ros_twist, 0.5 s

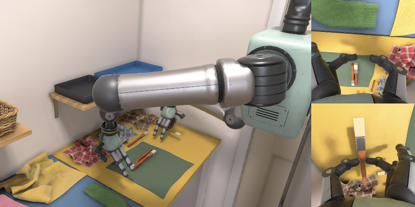R 552 -262 841, 0 2 -100, 9 100 2, 12, tips 0 -17 129, 23 83 142, 0 13 131, -23 85 142. L 559 197 884, 0 0 -100, 100 0 0, 26, tips 0 23 129, 23 -103 129, 0 -20 130, -23 -100 131. Base. Camera -24 854 1549, 47 -79 -41, -84 -54 8

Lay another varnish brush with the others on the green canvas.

right_twist: {linear: {x: -0.013, y: 0.115, z: 0.019}, angular: {x: 0.01, y: -0.04, z: -0.59}}
right_gripper: {position: 0.000}
right_thumb: {thumb_x: 0.000, thumb_y: 0.000, thumb_z: 0.000}
right_index: {index_x: 0.000, index_y: 0.000, index_z: 0.000}
right_middle: {middle_x: 0.000, middle_y: 0.000, middle_z: 0.000}
right_ring: {ring_x: 0.000, ring_y: -0.003, ring_z: 0.002}
left_twist: {linear: {x: 0.000, y: 0.001, z: 0.000}, angular: {x: 0.00, y: 0.00, z: 0.00}}
left_gripper: {position: 0.026}
left_thumb: {thumb_x: 0.000, thumb_y: 0.000, thumb_z: 0.000}
left_index: {index_x: 0.000, index_y: 0.000, index_z: 0.000}
left_middle: {middle_x: 0.000, middle_y: 0.000, middle_z: 0.000}
left_ring: {ring_x: 0.000, ring_y: 0.000, ring_z: 0.000}
cmd_vel: {linear: {x: 0.000, y: 0.000}, angular: {z: 0.000}}
